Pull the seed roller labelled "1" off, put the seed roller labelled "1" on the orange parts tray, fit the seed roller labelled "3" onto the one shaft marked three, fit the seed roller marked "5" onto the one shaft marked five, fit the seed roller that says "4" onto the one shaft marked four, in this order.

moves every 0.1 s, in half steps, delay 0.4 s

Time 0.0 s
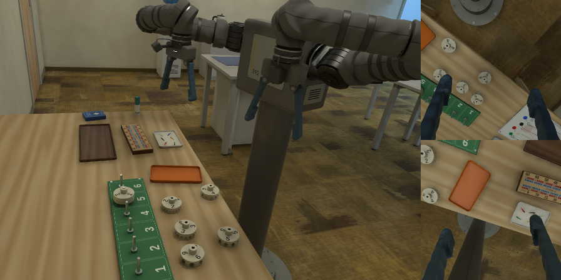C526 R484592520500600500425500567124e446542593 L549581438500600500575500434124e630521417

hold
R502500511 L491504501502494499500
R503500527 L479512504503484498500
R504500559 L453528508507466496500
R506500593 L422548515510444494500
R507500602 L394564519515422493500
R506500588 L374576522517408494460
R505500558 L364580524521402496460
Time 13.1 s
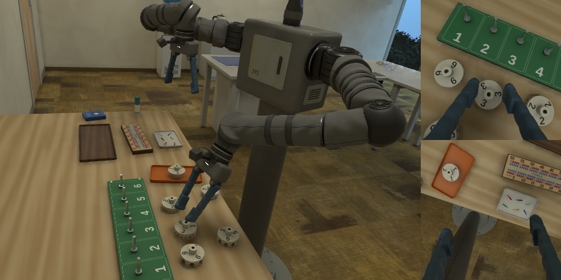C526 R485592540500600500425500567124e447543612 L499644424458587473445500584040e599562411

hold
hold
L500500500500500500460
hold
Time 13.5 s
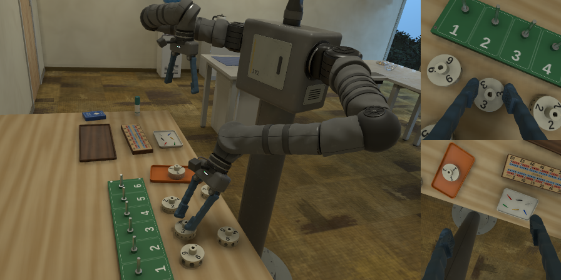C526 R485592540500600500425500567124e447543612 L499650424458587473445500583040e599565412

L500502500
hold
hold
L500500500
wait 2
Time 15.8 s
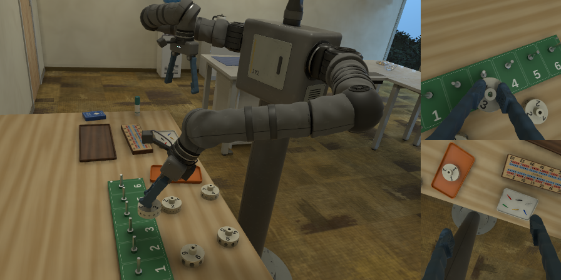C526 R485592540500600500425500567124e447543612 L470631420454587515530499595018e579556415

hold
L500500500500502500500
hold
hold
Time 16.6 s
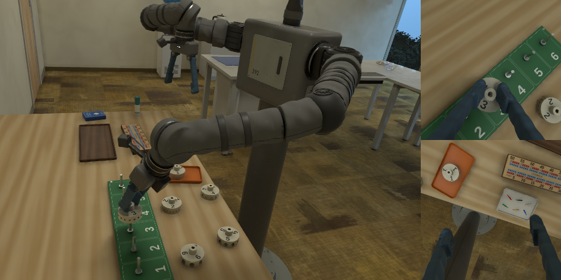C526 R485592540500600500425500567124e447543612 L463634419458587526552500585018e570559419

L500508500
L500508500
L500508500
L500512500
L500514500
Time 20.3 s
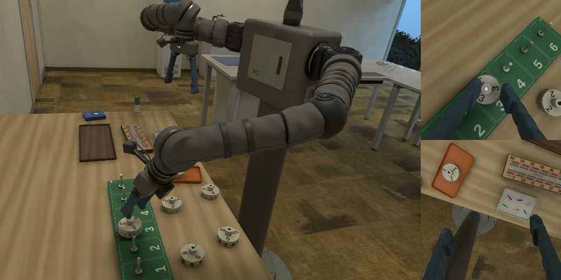C526 R485592540500600500425500567124e447543612 L469636420461587531562500579035e574561418

L669500510502588499500
L668500508502588499500
L661506508503584498500
L648510507502578496500
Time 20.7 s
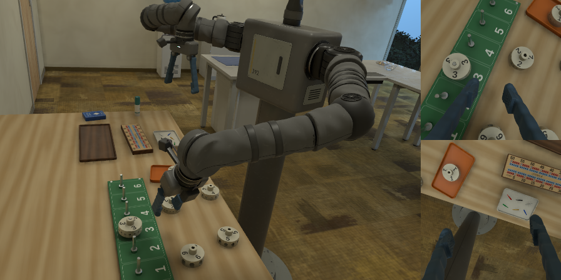C526 R485592540500600500425500567124e447543612 L493636421477587544589501545040e587558413

L617520507502562496500
L583524505502544496500
L549520503501526497500
hold
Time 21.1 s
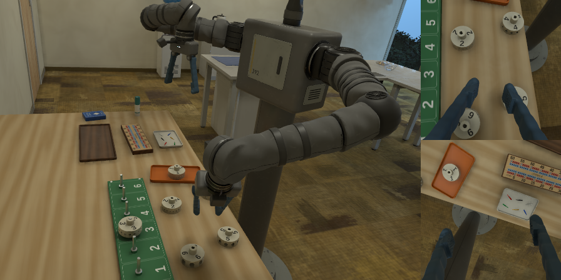C526 R485592540500600500425500567124e447543612 L520636423499587549600501500040e598555411

hold
hold
L500502500
hold
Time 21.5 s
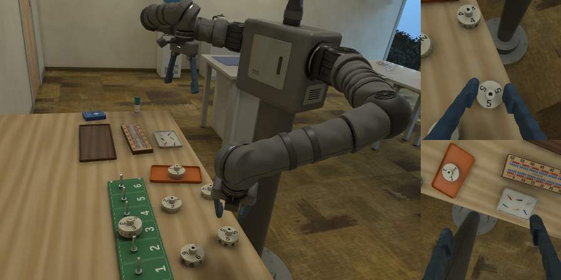C526 R485592540500600500425500567124e447543612 L530639423509587549598500481040e601555410

hold
L500506500
L500512500e494500501
L499526498e491506501
L499538498
L501548497
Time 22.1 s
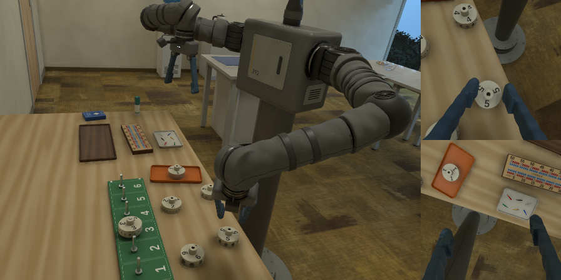C526 R485592540500600500425500567124e447543612 L531640423510587549598500480040e600555410

L500550500
L500540500
L500528500
L500516500
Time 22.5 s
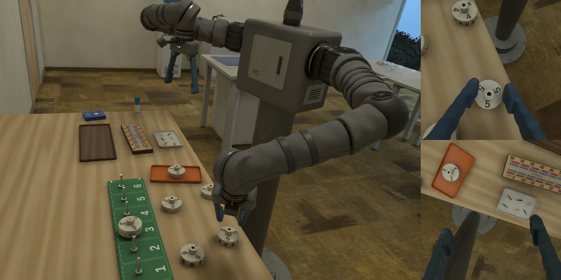C526 R485592540500600500425500567124e447543612 L530645423510587549598500480040e598557411

hold
hold
L500500500500500500460
hold
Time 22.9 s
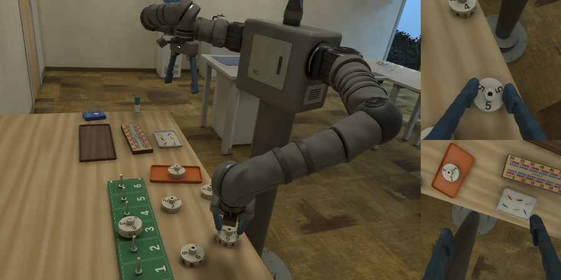C526 R485592540500600500425500567124e447543612 L531650423510587549598500480040e597559411

L500500500
hold
hold
hold
hold
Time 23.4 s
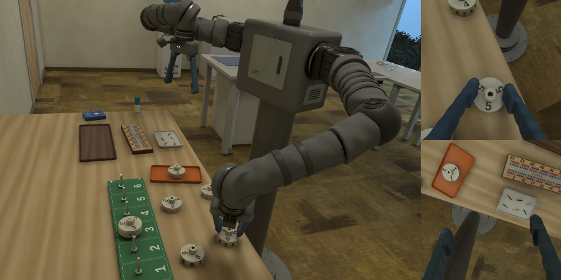C526 R485592540500600500425500567124e447543612 L531651423510587549598500480039e597560411

hold
L500490500
L500476500500498500500
L494450501500494500500
L487428506500486500500
L471414511500468500500
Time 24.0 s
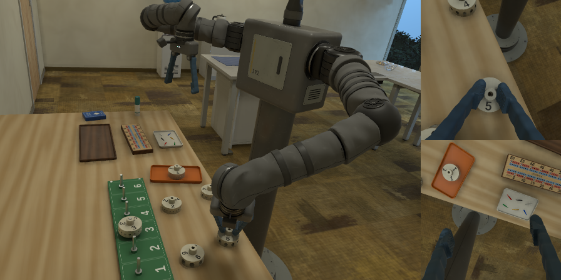C526 R485592540500600500425500567124e447543612 L530651423510587549598500480018e597560411

L456410516500448500500
L438428522502426499500
L427450527503412501500
L419472529501404502500e544504499
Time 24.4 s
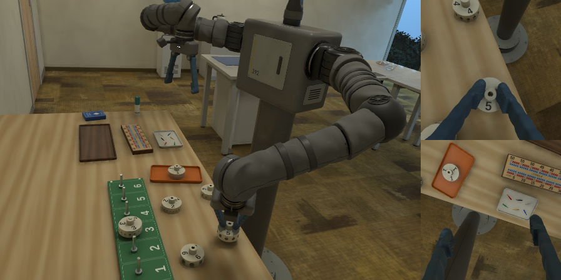C526 R485592540500600500425500567124e447543612 L529643423508587549599500485018e601555410

L416486529501400502500e539506499
L415494527501398502500e529504501
L415498527502398503500
L418498528500400504500
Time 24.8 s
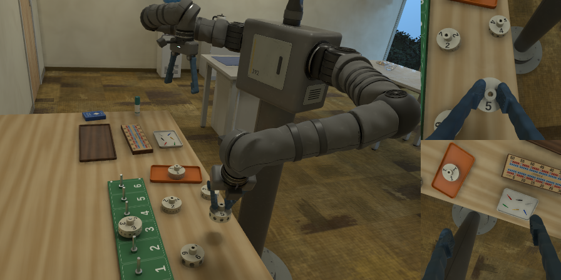C526 R485592540500600500425500567124e447543612 L519632427488587548597499526018e607554410

L420498526499402503500e484508501
L423498527499402503500
L423498527499404503500
L422498525499402503500
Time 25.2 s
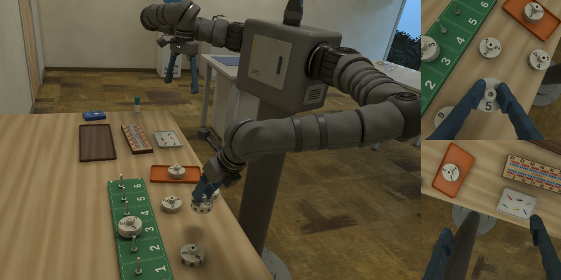C526 R485592540500600500425500567124e447543612 L504631432462587531562499579018e610555410

L419498525499400503500
L419498525499398503500
L422496525499398503500
L423498524499398503500
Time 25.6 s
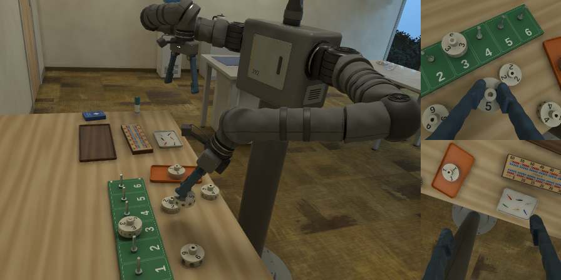C526 R485592540500600500425500567124e447543612 L491631436452587506512500599018e602556410

L424498526498398501500e334490566
L425500528498398501500e322460585
R500500500 L426500529497398499500e321442607
L428498528497398499500e331450622
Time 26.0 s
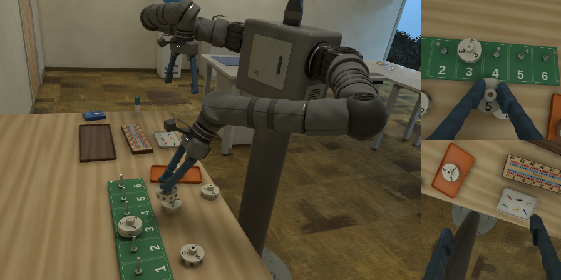C526 R485592540500600500425500567124e447543612 L478630440455587479457499590018e580558415

L430498527497398499500e345464637
L433498528498402501500e365490643
L437502528498410501500
L452510525498428501500
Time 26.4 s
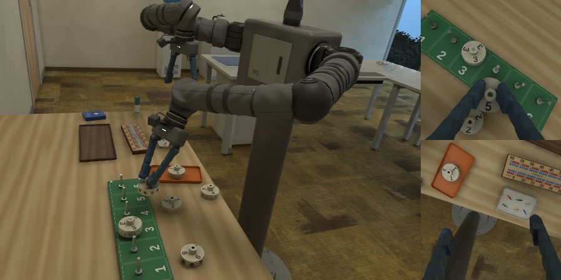C526 R485592540500600500425500567124e447543612 L468631444471587460419499558018e552552430

L465520519498450501500
L481518512498470501500
L492512505
hold
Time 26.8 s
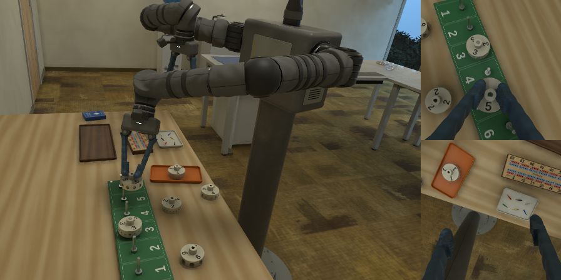C526 R485592540500600500425500567124e447543612 L457631448497587451400500507018e531552453

hold
hold
L499504498
L499508498500502500500
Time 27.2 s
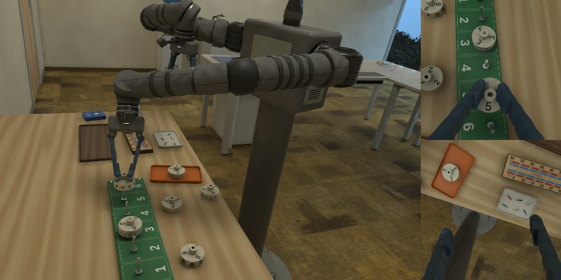C526 R485592540500600500425500567124e447543612 L453634450506587450401500489018e527555461

L499510498
L500508500
L500508500
L500508500
L500512500
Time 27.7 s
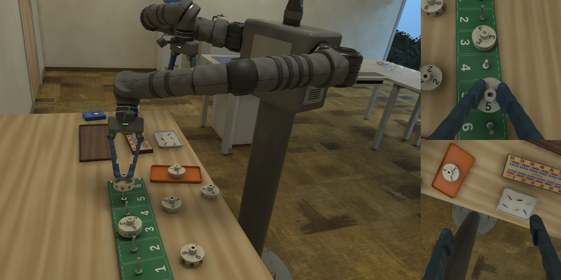C526 R485592540500600500425500567124e447543612 L453635449505587450401500489018e527556461

L500512500
L500510500
L500506500
hold
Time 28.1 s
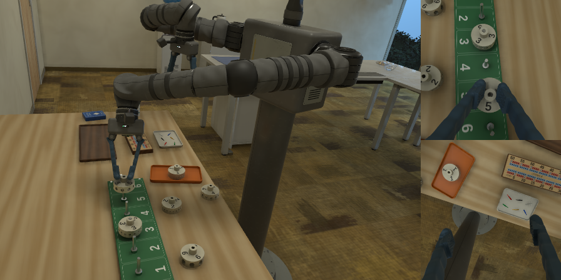C526 R485592540500600500425500567124e447543612 L453636449505587450401500490018e527557461

hold
hold
L500508500
L500518500
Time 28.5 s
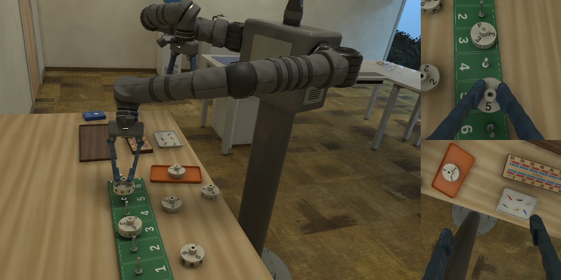C526 R485592540500600500425500567124e447543612 L453638449505587450401500490018e527558461

L500528500
L500532500
L500532500
L500532500
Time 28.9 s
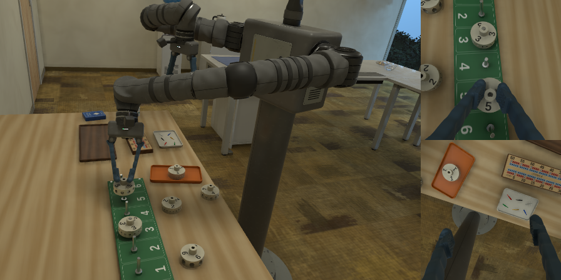C526 R485592540500600500425500567124e447543612 L453639449505587450401500490018e527558461

L500530500
L500526500
hold
hold
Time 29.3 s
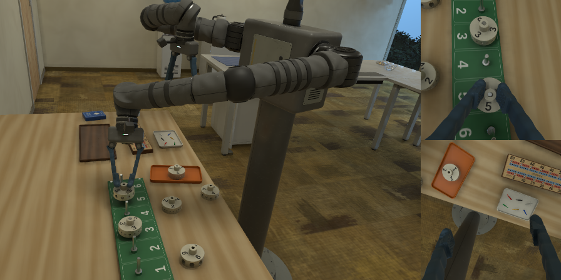C526 R485592540500600500425500567124e447543612 L453644449505586450401500489018e527562463

hold
L500504500
L500500500501500502513
hold
hold
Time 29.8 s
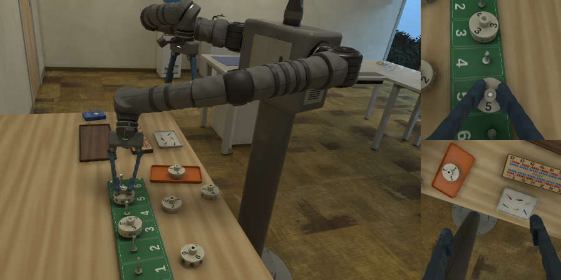C526 R485592540500600500425500567124e447543612 L453646449505586450401500489018e527563463

L500500500500500500500
hold
hold
hold
L500488500
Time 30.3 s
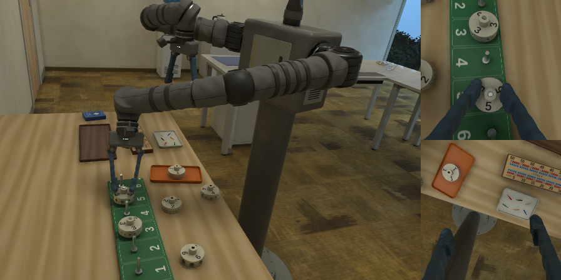C526 R485592540500600500425500567124e447543612 L453646449505587450401499489031e527563463

L502474499
L508454502500498500500
L519442504500492500509
L550450516500480500500
L582464526500468500500
L619484536502456499500
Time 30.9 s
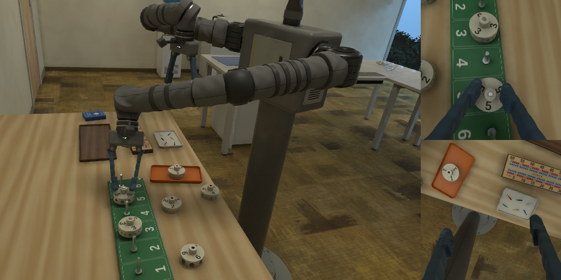C526 R485592540500600500425500567124e447543612 L453644449505587450401499489031e527561461

L644492542501446497500
L659498547501440497500
L663500549501438497500
L666500550501438497500
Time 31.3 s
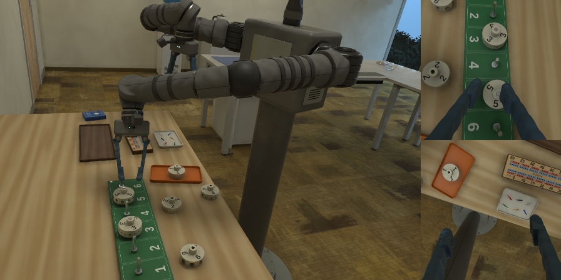C526 R485592540500600500425500567124e447543612 L462636452510587451402498478037e531554454

L664502551502438496500
L657506551502440496500
L645510546501444494500e558548445
L615518537500454496500e548552460
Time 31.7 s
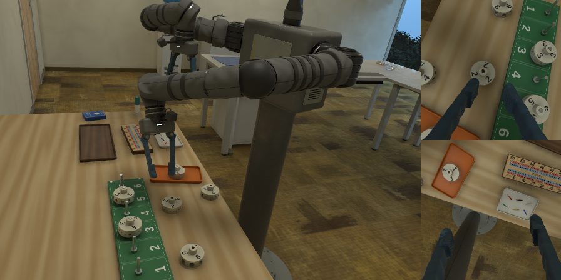C526 R485592540500600500425500567124e447543612 L487635460524587457414498449040e538553443

L581524525501466497500
L546522514
hold
hold
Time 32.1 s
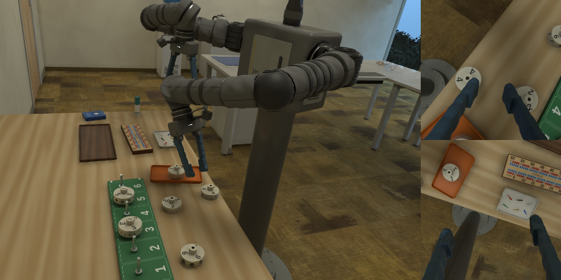C526 R485592540500600500425500567124e447543612 L512636468537587467435499424040e548559434

hold
L501500502
hold
L501504502
